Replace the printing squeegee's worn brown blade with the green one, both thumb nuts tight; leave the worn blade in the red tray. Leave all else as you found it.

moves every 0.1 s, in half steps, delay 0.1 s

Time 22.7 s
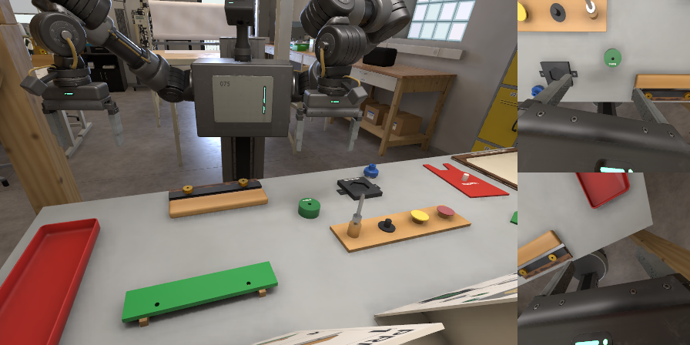C529 R406562393500600500400500495110e379492448 L538564397500600500400500495110e576494446

hold
R500496500 L500496500
R500488500e500490500 L500488500e500490500
R500478500e500478500 L500478500e500478500
R500466500e497464500 L500466500e502464499
R500456503e500456500 L501456502e500456500
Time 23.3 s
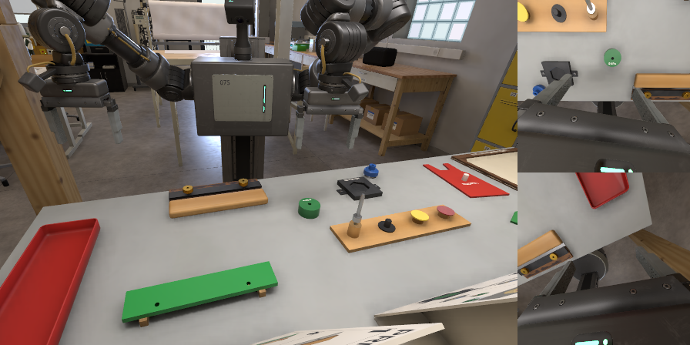C529 R406560392500600500400500495110e379490448 L538562397500600500400500495110e576492446

R501446502e501450502 L501446502e498450501
R501442502e504448502 L500442503e495448504
R500446500e504450502 L498446501e497450503
R500452500e501454502 L500452500e498454501
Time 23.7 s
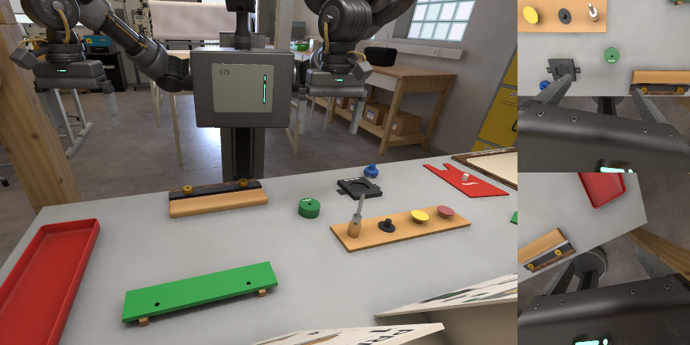C529 R407550393500600500400500495110e379481448 L538552397500600500400500495110e575482446

R500458500e499456498 L500458500e500458500
R500456500e500456500 L500456500e500456500
R500458500e499456498 L500458500e502456499
R500454500e499454498 L500454500e500454500
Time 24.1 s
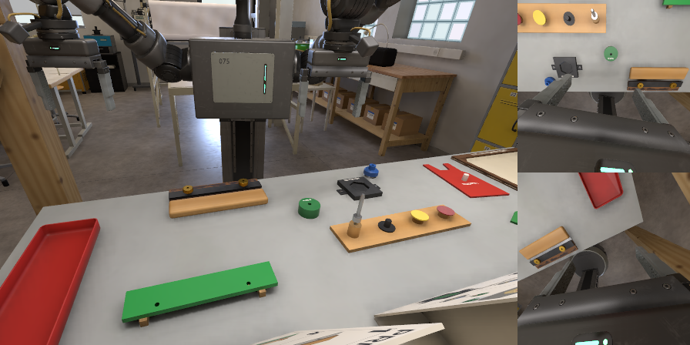C529 R406541393500600500400500495110e380472449 L538542397500600500400500495110e575473446

R500454500e500454500 L500454500e500454500
R500452500e501454502 L500452500e498454501
R500456500e500456500 L500456500e500456500
R500454500e500456500 L500456500e500456500
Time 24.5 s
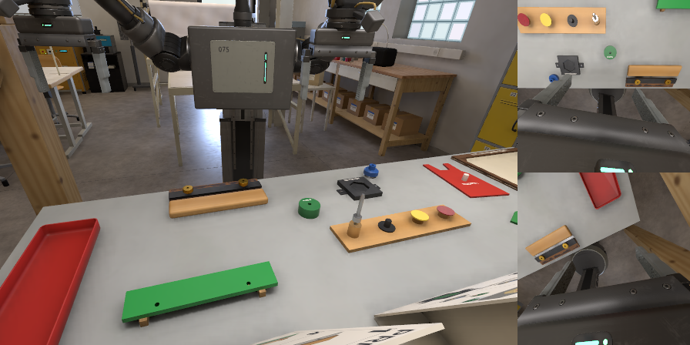C529 R406532393500600500400500495110e380463449 L538533397500600500400500495110e575464446

R500454500e500456500 L500456500e500456500
R500456500e500456500 L500456500e500456500
R501458502e499456498 L500458500e502456499
R501456502e499454498 L500454500e502454499
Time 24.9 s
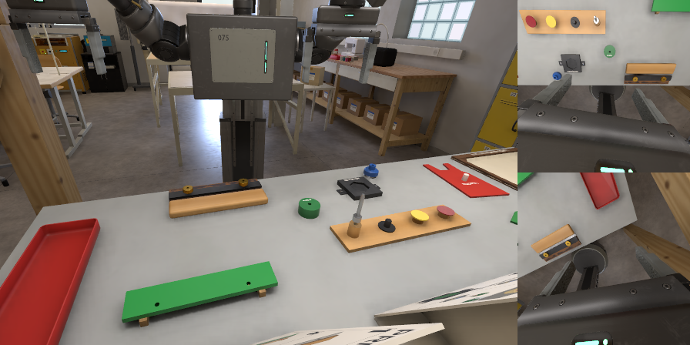C529 R406523393500600500400500495110e380454449 L538525397500600500400500495110e575455446

R500452500e500452500 L501452502e502452499
R500452500e500452500 L501452502e500452500
R500458500e497456500 L500458500e502456499
R500468500e493462498 L500468500e505462496
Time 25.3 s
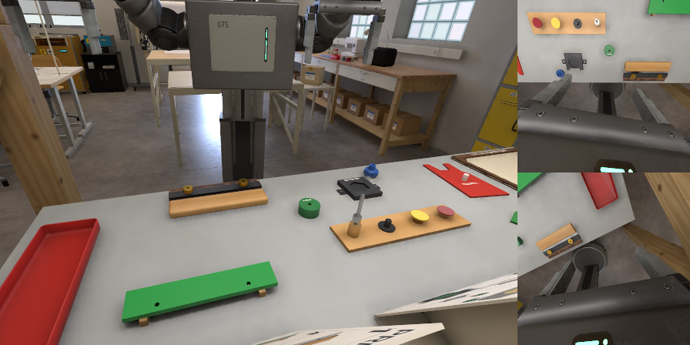C529 R406514393500600500400500495110e380445448 L538516397500600500400500495110e575446446

R500482500e496476498 L500480500e505476496
hold
R500498500 L500498500
hold
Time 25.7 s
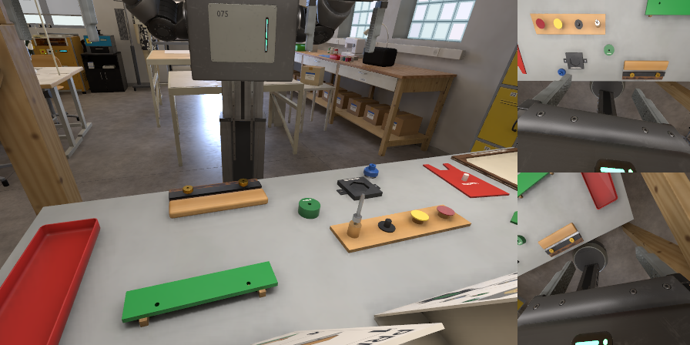C529 R407510393500600500400500495110e379440448 L538511397500600500400500495110e576441446

hold
hold
B500500502
B500500509
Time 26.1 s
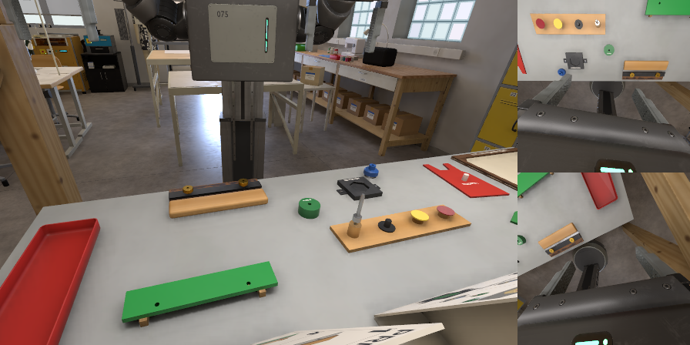C529 R407509393500600500400500495110e379440448 L538511397500600500400500495110e576441446

B500500523
B500500538
R507498499 L508500501 B500500550
R508498501 B500500560
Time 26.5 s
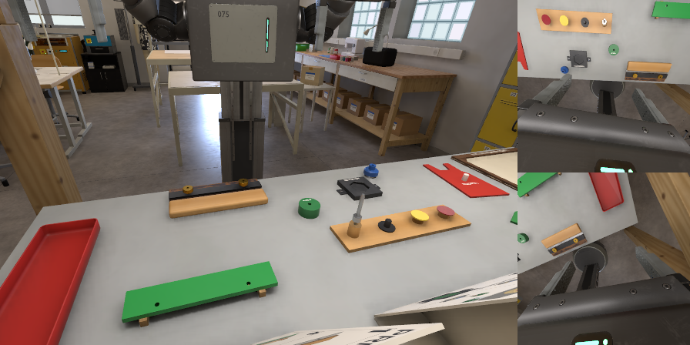C529 R414510388500600500401500489110e384440442 L545511400500600500401500489110e581441451

L505500503 B500500568
B500500574
R501498502 L500498503 B500500576
R501498502 B500500574
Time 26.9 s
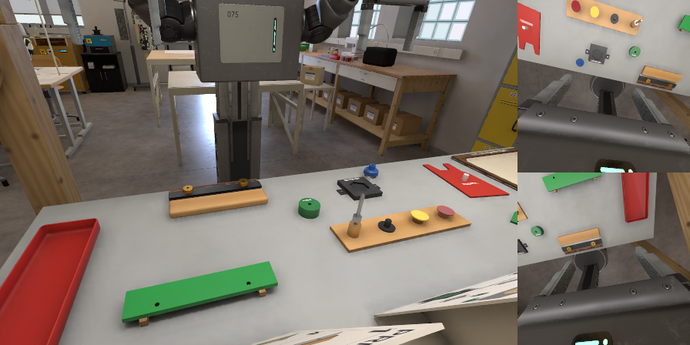C529 R445510377500600500405500469110e404440424 L570511415500600500405500469110e595441472

B500500570
B500500564
B500500554
B500500542
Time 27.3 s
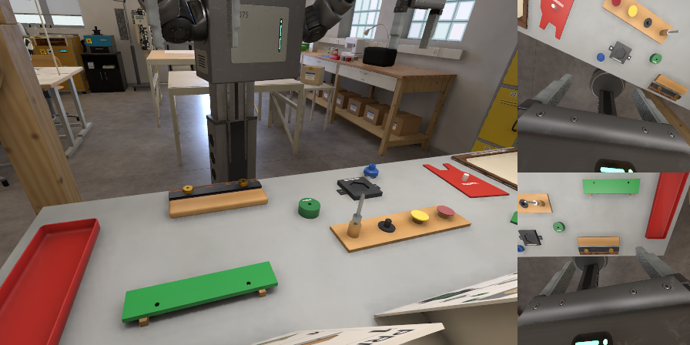C529 R478509372500600500413500450110e428439409 L593511436500600500413500450110e605441496

R494500500 L496500498 B500500528
L495500497 B500500514
R493500498 L493500495
hold
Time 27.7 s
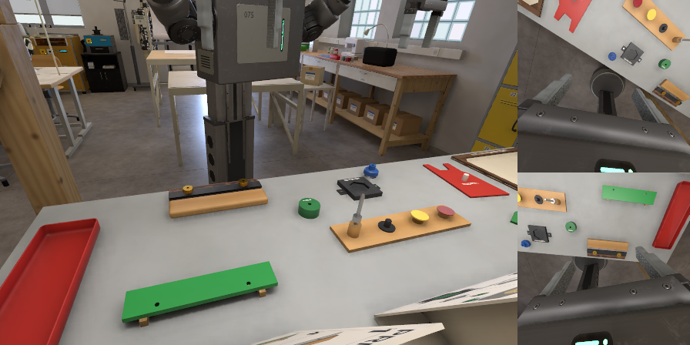C529 R492509373500600500418500442110e439439405 L601511446500600500418500442110e607441507

L499498498
hold
hold
hold
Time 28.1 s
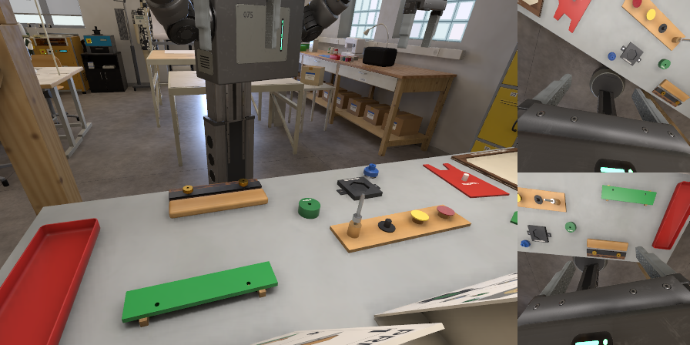C529 R491509372500600500418500443110e439439405 L600511445500600500418500443110e607441507

hold
hold
R499504508500496500460
R500512521500492500460e488494505
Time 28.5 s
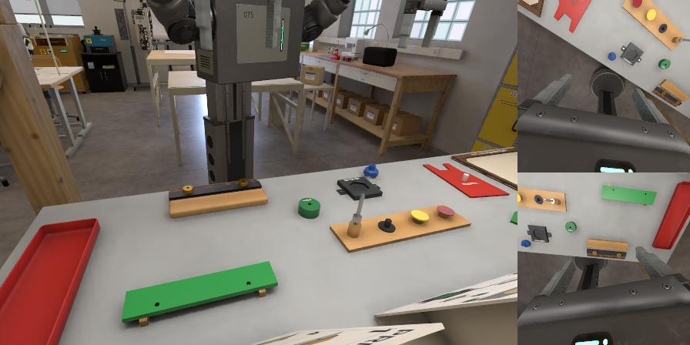C529 R491509372500600500418500443110e439439405 L601511445500600500418500443110e607441507

R504532553500482500460e474490510
R503552585500474500460e464498505
R504576616500470500460e464514492
R505590626500470500463e479528482
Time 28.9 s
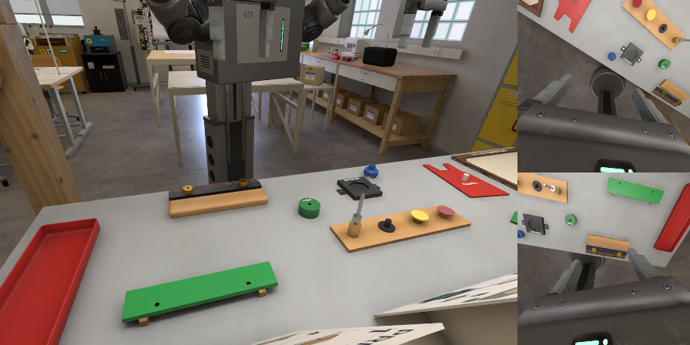C529 R492515381500600500425500434077e434439406 L601511445500600500418500443110e607441507

R505600615502470499500e499534474
R504602590502472499500
R503600555502482499500
R501602528502490499500
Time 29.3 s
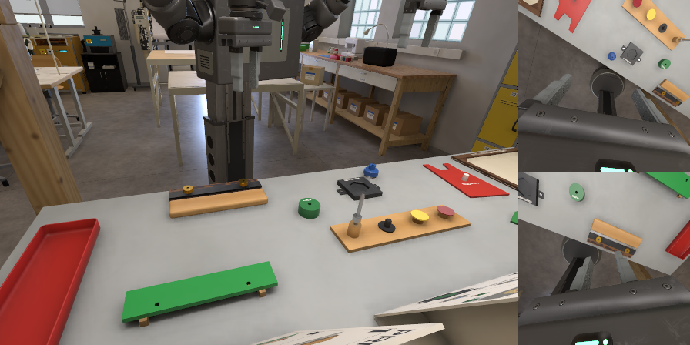C529 R492534403500600499439499421040e433444402 L600511445500600500418500443110e607441507

R499602508
R500604503
R500602500e525580462
R500600500e525584465
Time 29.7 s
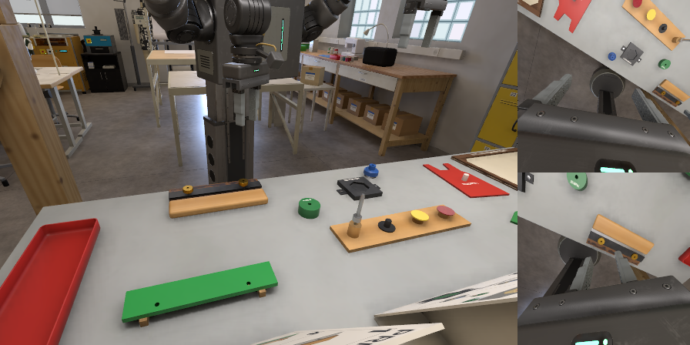C529 R493554407500600500443500418040e439457394 L601511445500600500418500443110e607441507

R500592500
R500582500
R498562501
R498540501e508542491
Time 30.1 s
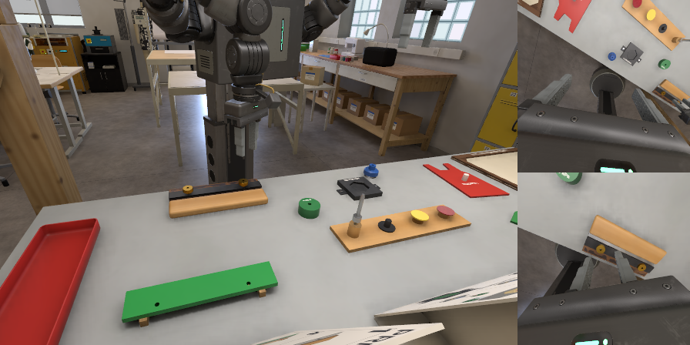C529 R493573406500600500443500418040e444471388 L601511445500600500418500443110e607441507

R500518500
R500506500500500500500
hold
hold
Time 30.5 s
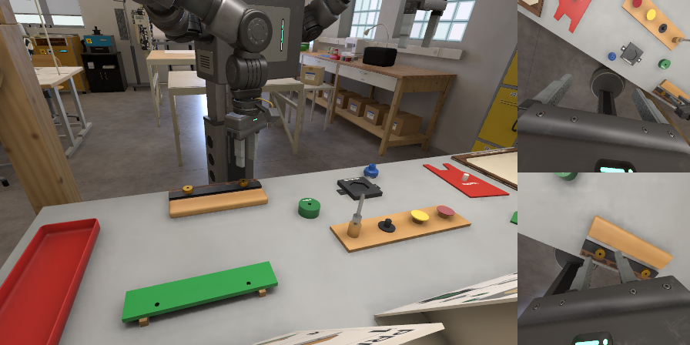C529 R493578406500600500443500418040e444477386 L601511445500600500418500443110e607441507

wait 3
R498506507
R493516514
R490536525
R487556530
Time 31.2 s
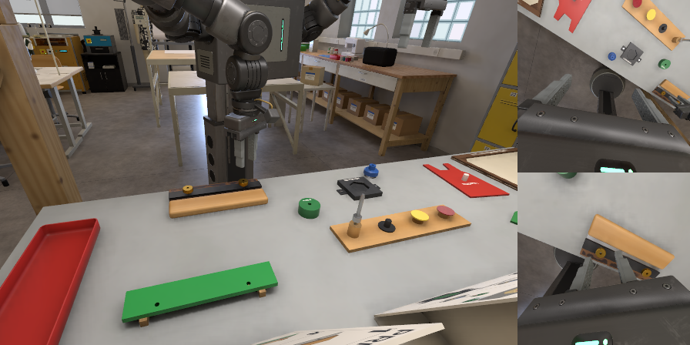C529 R492579408500600500443500418040e445478386 L601511445500600500418500443110e607441507

R488570526e509574489
R492570515e502578490
R497560505
R500544503
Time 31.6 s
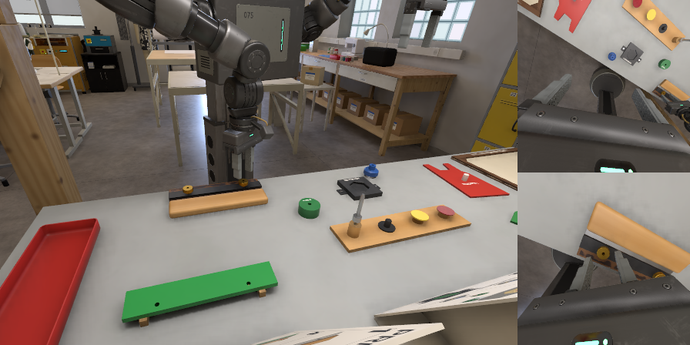C529 R490592412500600500443500418040e447490384 L601511445500600500418500443110e607441507

R501526502
hold
hold
hold
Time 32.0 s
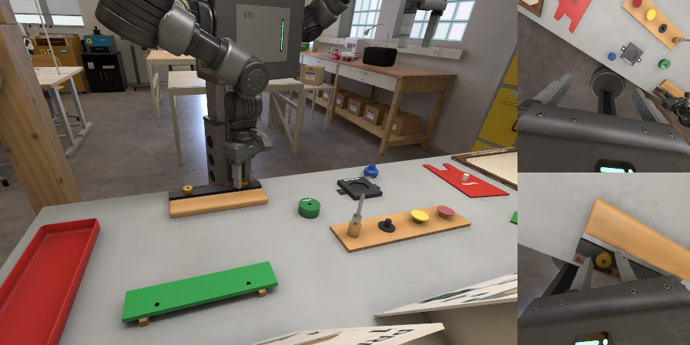C529 R490598413500600500443500418040e448496384 L601511445500600500418500443110e607441507

R499500498500500500460
hold
hold
hold
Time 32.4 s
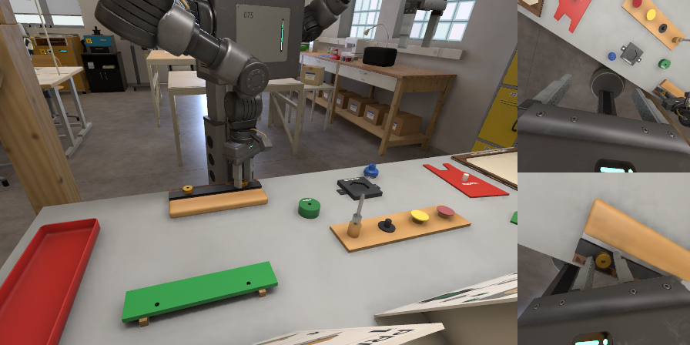C529 R490598412500600500443500418027e447496384 L601511445500600500418500443110e607441507

hold
hold
R498500501500476500500
R498500501500430500500
R498500501500394500500e503494500
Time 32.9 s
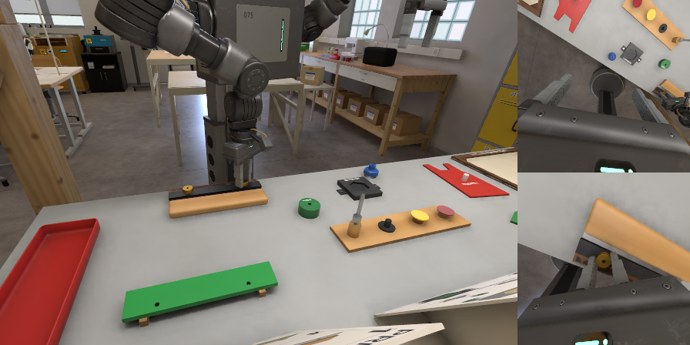C529 R490598412500600500446500416025e447496384 L601511445500600500418500443110e607441507

R498500501500380500500
R498500501500376500500
R498500501500376500500e510492502
R500500500500376500500
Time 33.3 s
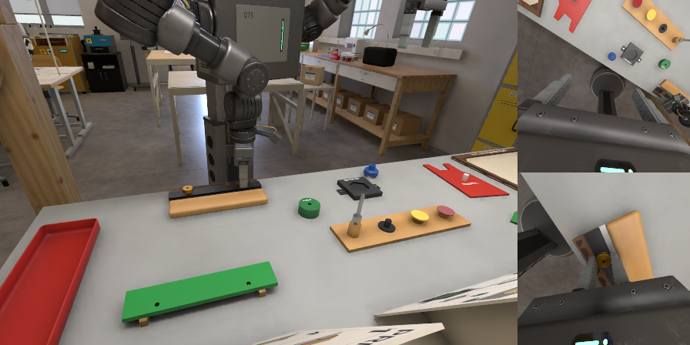C529 R490598413500600500520500402025e447495384 L601511445500600500418500443110e607441507

R500500500500376500500
R500500500500376500500e497510500
R500500500500378500500
R500500500500376500500
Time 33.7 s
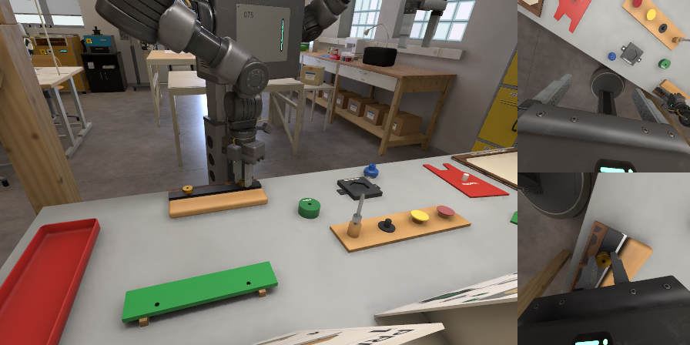C529 R490598413500600500586500449025e448494384 L601511445500600500418500443110e607441507

R500500500500376500500
R498500501500376500500
R498500501500378500500
R498500501500376500500
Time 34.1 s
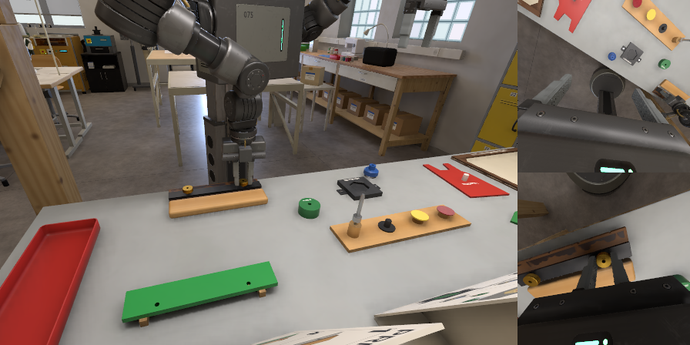C529 R490598413500600500596500529025e448495384 L601511445500600500418500443110e607441507

R498500501500376500500e503492500
R500498500500378500500
R500498500500378500500
R500498500500376500500
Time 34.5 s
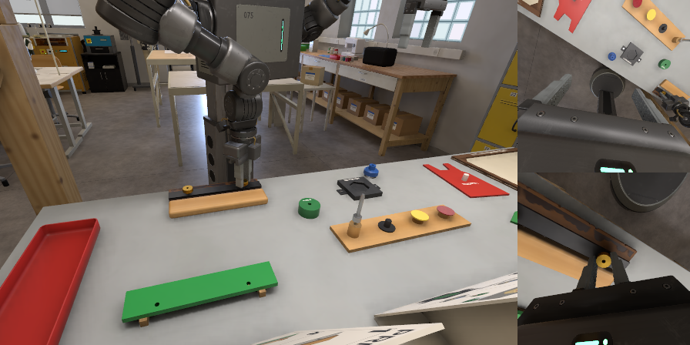C529 R490598413500600500543500590025e448494384 L601511445500600500418500443110e607441507

R500498500500376500500e490510498
R500498500500378500500
R500498500500376500500
R500498500500376500500
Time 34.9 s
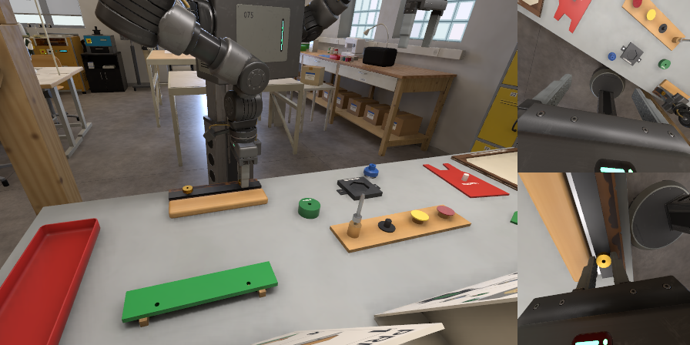C529 R490598413500600500462500592025e448495384 L601511445500600500418500443110e607441507

R500498500500376500500e503492500
R500498500500376500500
R500498500500376500500
R500498500500402500500
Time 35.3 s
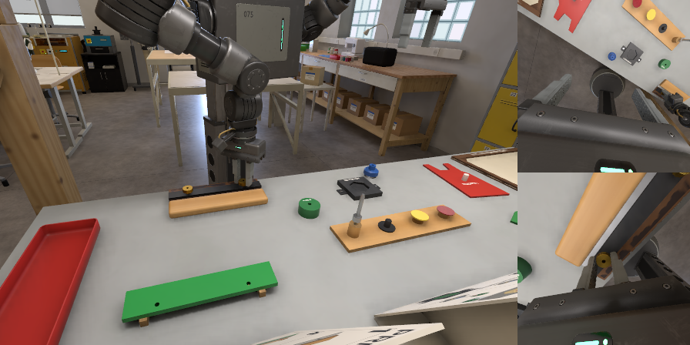C529 R490598413500600500406500533025e448495384 L601511445500600500418500443110e607441507

R500498500500446500500e507492502
hold
hold
hold
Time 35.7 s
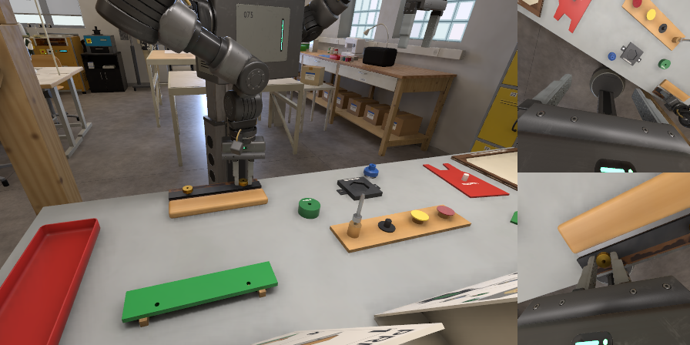C529 R490598413500600500401500489025e448494384 L601511445500600500418500443110e607441507

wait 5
R500496500500500500515
R500496500500500500509
hold
R500498503
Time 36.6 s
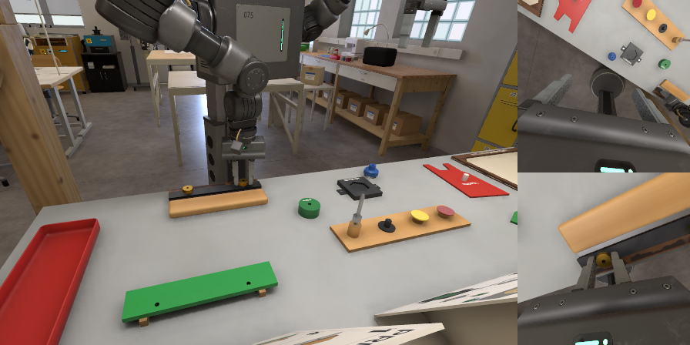C529 R490597412500600500401500489034e448494384 L601511445500600500418500443110e607441507

hold
hold
R500500500500524500500
R500500500500568500500
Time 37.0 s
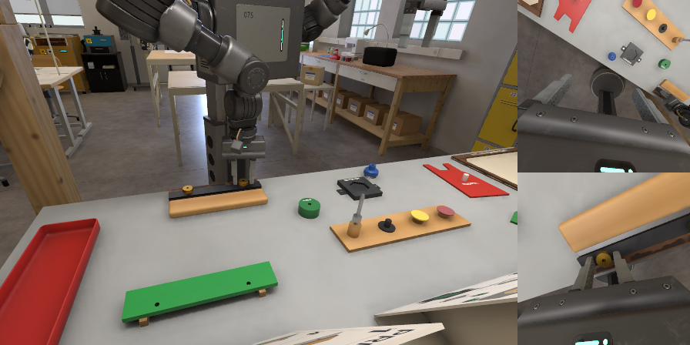C529 R490597413500600500401500490034e448493384 L601511445500600500418500443110e607441507

R500500500500606500500
R500500500500620500500e500504500
R500500500500624500500
R500500500500624500500
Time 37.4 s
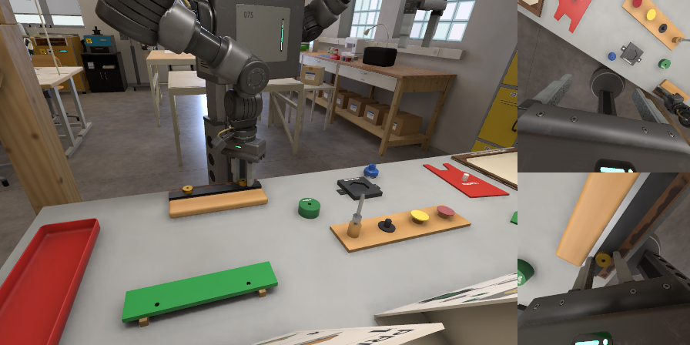C529 R490597413500600500417500555034e448495384 L601511445500600500418500443110e607441507

R500500500500624500500
R500500500500622500500e494504500 Le500502500
R500500500500622500500
R500498500500622500500
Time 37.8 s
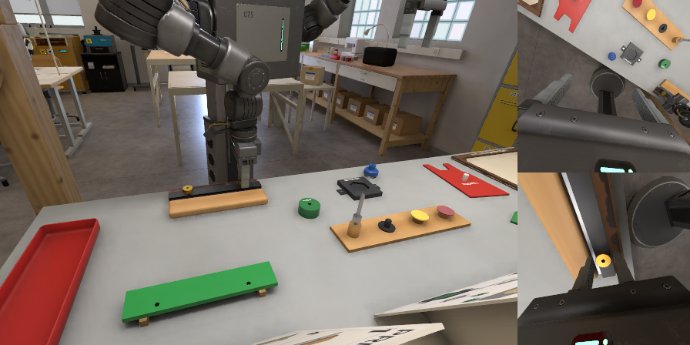C529 R490597413500600500485500599034e447496384 L601511445500600500418500443110e607441507

R500498500500624500500e497502500 Le500500500
R500500500500624500500
R498500501500624500500
R498500501500624500500e500506500
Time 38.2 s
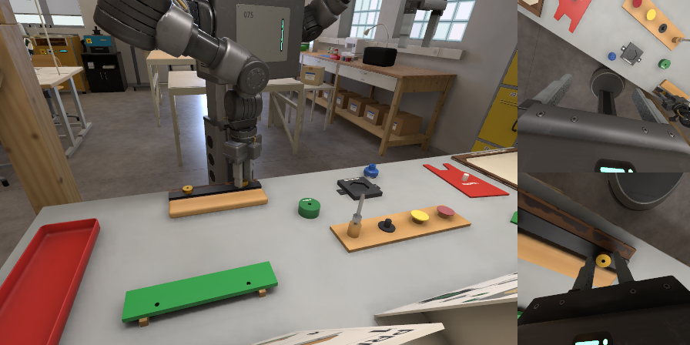C529 R490597413500600500564500577034e446497384 L601511445500600500418500443110e607441507

R500500500498622501500
R500500500500622500500
R500500500500622500500e500504500
R500500500500622500500
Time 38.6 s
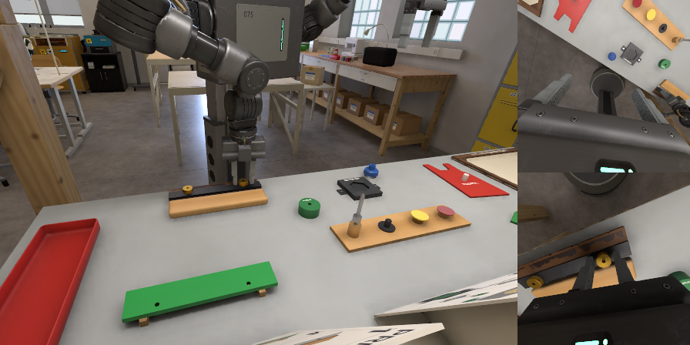C529 R490597413500600500600500504034e446498384 L601511445500600500418500443110e607441507

R500500500500624500500
R500500500500622500500
R500500500500624500500e500504500
R500500500500622500500
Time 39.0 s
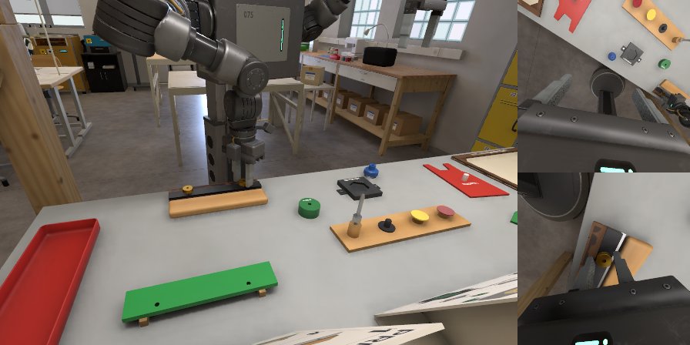C529 R490597413500600500570500429034e445499384 L601511445500600500418500443110e607441507

R500500500500624500500
R500498500500622500500e500502500
R498500501500598500500
R498500501500554500500
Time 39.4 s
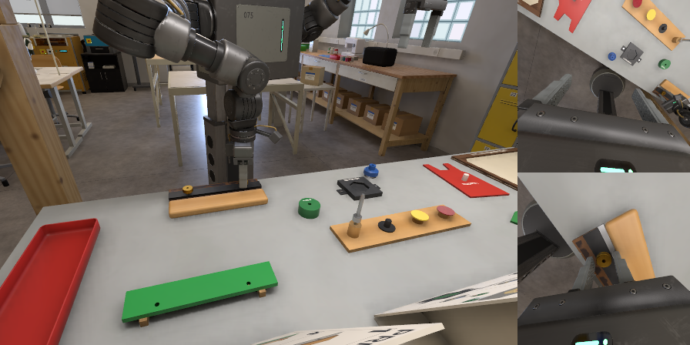C529 R490597412500600500495500400034e445500384 L601511445500600500418500443110e607441507

hold
hold
R500500500500498500466
hold
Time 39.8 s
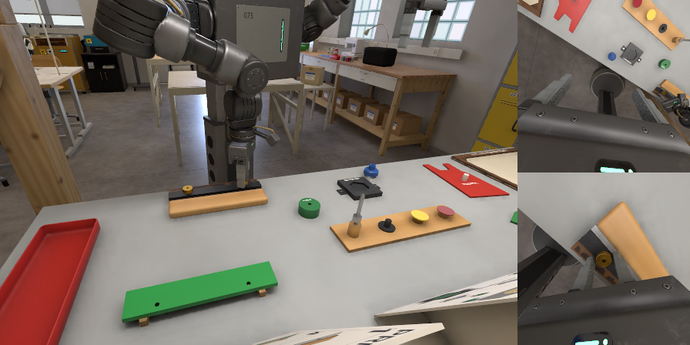C529 R490597413500600500481500402034e445500384 L601511445500600500418500443110e607441507

hold
hold
hold
hold
R501500502500476500500
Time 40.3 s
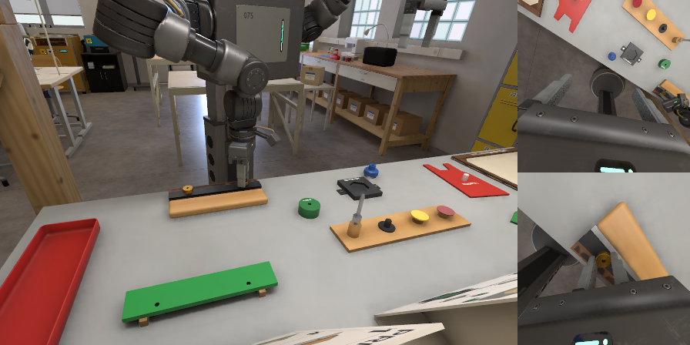C529 R490597413500600500481500402025e445500384 L601511445500600500418500443110e607441507

R501500502500432500500
R501498502500394500500e504492499
R501498502500378500500
R501498502500376500500
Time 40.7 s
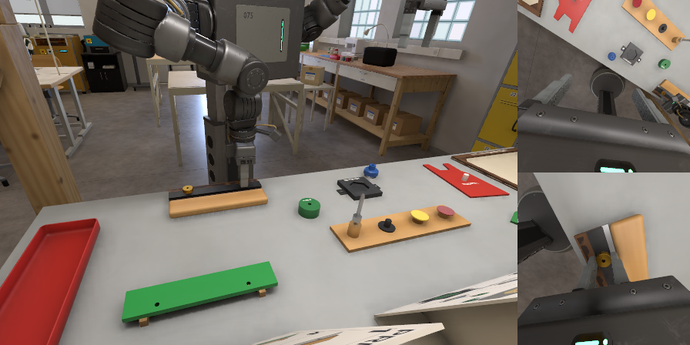C529 R490597413500600500530500404025e445500384 L600511445500600500418500443110e607441507

R501498502500376500500
R501498502500378500500e507492499
R500498500500376500500
R500498500500376500500
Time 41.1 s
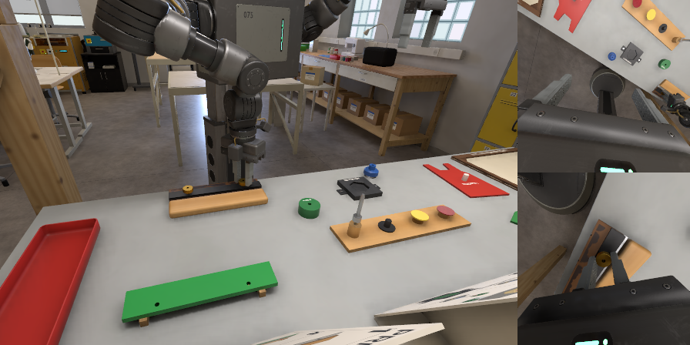C529 R490597413500600500591500458025e445499384 L600511445500600500418500443110e607441507

R500498500500376500500e503494500
R500498500500376500500
R500498500500378500500
R498498501500378500500e506490500
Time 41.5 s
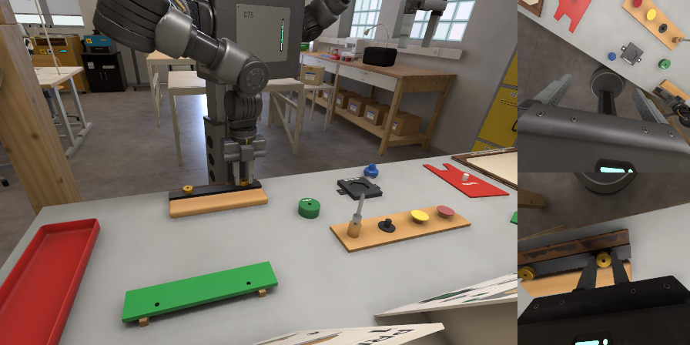C529 R490597413500600500592500540025e446498384 L601511445500600500418500443110e607441507

R498498501500378500500
R498498501500378500500
R500498500500376500500
R500498500500376500500e506490500
